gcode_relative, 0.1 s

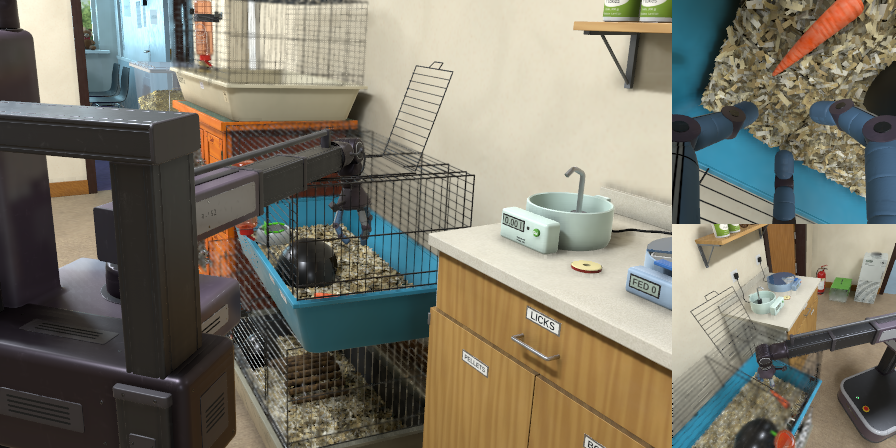R 845 -144 774, 2 -14 -99, 76 65 -7, 49, tips 0 -32 146, 28 16 146, -28 16 146. Camera -918 -661 1367, 91 30 -29, 32 -95 1

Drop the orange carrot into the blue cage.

G91 G1 X0.1 Y0.0 Z5.0 A0.0 B0.0 C0.0 S49.3
